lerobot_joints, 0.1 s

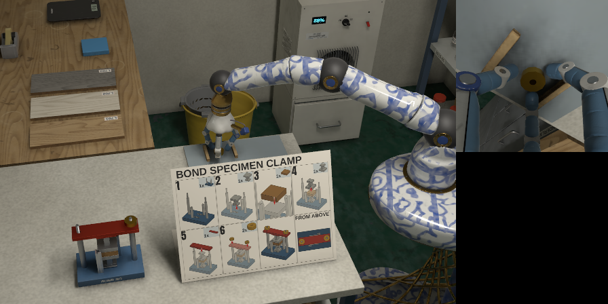R joints 10 65 5 46 -4 67 -39, 694 -84 29, 2 1 -100, 84 54 2, 39, tips 0 -27 146, 24 14 147, -24 14 146. Torso joints 548. Base. Camera 463 1508 1362, 10 -76 -64, -99 -14 2
{"j1.pos": 9.6, "j2.pos": 65.4, "j3.pos": 4.7, "j4.pos": 46.2, "j5.pos": -4.1, "j6.pos": 67.5, "j7.pos": -38.8, "grip.pos": 27, "thumb_x.pos": 0.0, "thumb_y.pos": -27.1, "thumb_z.pos": 146.2, "index_x.pos": 23.5, "index_y.pos": 13.6, "index_z.pos": 146.6, "middle_x.pos": -24.1, "middle_y.pos": 13.8, "middle_z.pos": 146.4, "t1.pos": 547.8, "forward.pos": 0.0, "left.pos": 0.0, "turn_left.pos": 0.0}

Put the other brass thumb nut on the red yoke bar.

{"j1.pos": 9.6, "j2.pos": 65.4, "j3.pos": 4.7, "j4.pos": 46.3, "j5.pos": -4.1, "j6.pos": 67.4, "j7.pos": -38.8, "grip.pos": 22, "thumb_x.pos": 0.0, "thumb_y.pos": -23.1, "thumb_z.pos": 146.2, "index_x.pos": 19.5, "index_y.pos": 10.6, "index_z.pos": 146.6, "middle_x.pos": -20.1, "middle_y.pos": 11.8, "middle_z.pos": 146.4, "t1.pos": 547.9, "forward.pos": 0.0, "left.pos": 0.0, "turn_left.pos": 0.0}
